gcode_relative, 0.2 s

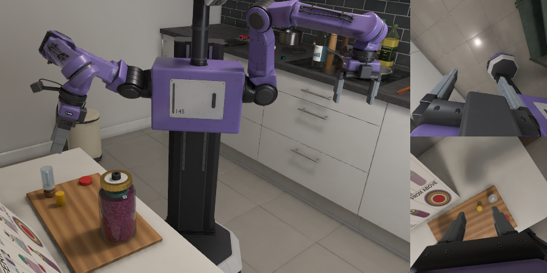R 522 -373 209, 12 -35 -93, -95 -31 0, 60. L 344 476 314, 0 0 -100, 0 -100 0, 94. Base. Camera 1463 -9 687, -91 3 -42, 1 100 6

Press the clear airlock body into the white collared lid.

T1 G91 G1 X-15.1 Y-23.9 Z-18.4 A-2.8 B-1.1 C7.8 S59.5
